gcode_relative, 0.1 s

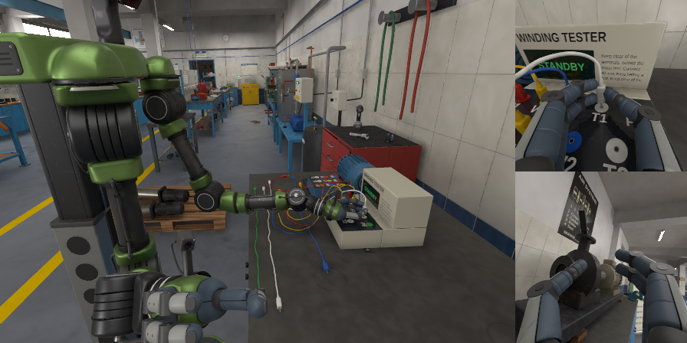R 339 -611 1340, 43 -69 58, -90 -35 26, 40, tips 0 -29 145, 12 28 147, -12 28 146. L 777 60 1050, 98 14 -11, 13 -99 -11, 7, tips 0 12 145, 12 -13 146, -12 -11 146. Base. Camera 364 -784 1531, 4 94 -35, 100 -5 -3

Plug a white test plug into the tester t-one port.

T1 G91 G1 X0.0 Y0.0 Z0.0 A0.0 B0.0 C0.0 S40.5
T2 G91 G1 X-0.6 Y-0.5 Z-1.1 A0.0 B0.0 C0.0 S0.0
